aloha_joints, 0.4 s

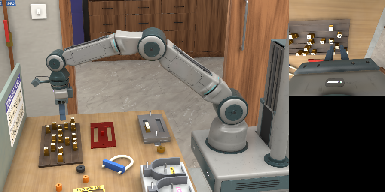R joints 5 45 -9 63 6 72 -20, 688 -114 68, 0 0 -100, 10 -99 0, 21. Torso joints 429. Base. Camera 578 1313 737, -13 -91 -39, -99 14 0
[0.095, 0.785, -0.158, 1.103, 0.112, 1.264, -0.347, 0.19, 0.429, 0.000, 0.000, 0.000]

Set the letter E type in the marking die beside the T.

[0.095, 0.786, -0.156, 1.177, 0.113, 1.189, -0.353, 0.19, 0.429, 0.000, 0.000, 0.000]
